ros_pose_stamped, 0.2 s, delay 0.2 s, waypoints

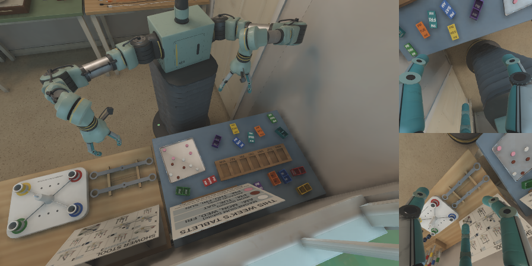R 370 -518 265, 0 0 -100, 100 9 0, 100, tips 0 -82 147, 40 23 152, -40 23 152. L 354 119 295, 0 0 -100, 0 -100 0, 142, tips 0 82 147, 71 -41 147, -71 -41 147. Base. Camera 797 -386 959, -37 29 -88, 49 87 7
right_pose: {position: {x: 0.3702, y: -0.5181, z: 0.2646}, orientation: {x: -0.673, y: -0.739, z: 0.000, w: 0.002}}
right_gripper: {position: 0.0996}
right_thumb: {thumb_x: 0.0000, thumb_y: -0.0819, thumb_z: 0.1467}
right_index: {index_x: 0.0396, index_y: 0.0230, index_z: 0.1524}
right_middle: {middle_x: -0.0395, middle_y: 0.0230, middle_z: 0.1525}
left_pose: {position: {x: 0.3537, y: 0.1189, z: 0.2950}, orientation: {x: -1.000, y: 0.000, z: 0.001, w: 0.001}}
left_gripper: {position: 0.1421}
left_thumb: {thumb_x: 0.0000, thumb_y: 0.0820, thumb_z: 0.1466}
left_index: {index_x: 0.0711, index_y: -0.0411, index_z: 0.1465}
left_middle: {middle_x: -0.0711, middle_y: -0.0411, middle_z: 0.1465}
base: {forward: 0.0000, left: 0.0000, turn_left: 0.000}

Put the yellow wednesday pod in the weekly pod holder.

right_pose: {position: {x: 0.3696, y: -0.5172, z: 0.2648}, orientation: {x: -0.670, y: -0.743, z: 0.000, w: 0.004}}
right_gripper: {position: 0.0590}
right_thumb: {thumb_x: 0.0000, thumb_y: -0.0818, thumb_z: 0.1467}
right_index: {index_x: 0.0129, index_y: 0.0072, index_z: 0.1463}
right_middle: {middle_x: -0.0129, middle_y: 0.0072, middle_z: 0.1463}
left_pose: {position: {x: 0.3538, y: 0.1189, z: 0.2950}, orientation: {x: -1.000, y: -0.001, z: 0.001, w: 0.000}}
